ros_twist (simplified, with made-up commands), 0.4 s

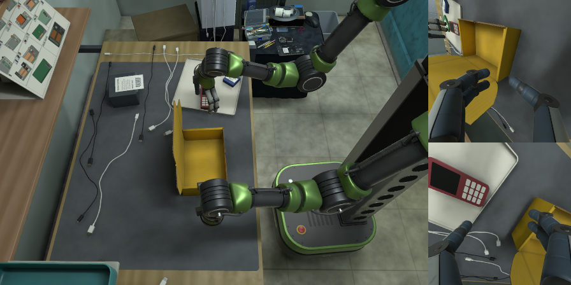R 592 -223 905, 4 14 -99, -46 88 11, 97, tips 0 -57 146, 12 57 147, -12 57 147. L 619 177 941, 14 -65 -75, -3 76 -65, 32, tips 0 25 145, 12 -25 146, -12 -24 147. Base. Camera 611 546 1890, -3 -51 -86, -100 8 -1

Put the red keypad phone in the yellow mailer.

right_twist: {linear: {x: -0.016, y: -0.095, z: -0.019}, angular: {x: -0.15, y: 0.00, z: 0.70}}
right_gripper: {position: 0.098}
right_thumb: {thumb_x: 0.000, thumb_y: 0.000, thumb_z: 0.000}
right_index: {index_x: 0.000, index_y: 0.000, index_z: 0.000}
right_middle: {middle_x: 0.000, middle_y: 0.000, middle_z: 0.000}
left_twist: {linear: {x: 0.013, y: -0.001, z: 0.037}, angular: {x: -0.40, y: 0.08, z: 0.08}}
left_gripper: {position: 0.033}
left_thumb: {thumb_x: 0.000, thumb_y: 0.000, thumb_z: 0.000}
left_index: {index_x: 0.000, index_y: 0.000, index_z: 0.000}
left_middle: {middle_x: 0.000, middle_y: 0.000, middle_z: 0.000}
cmd_vel: {linear: {x: 0.000, y: 0.000}, angular: {z: 0.000}}
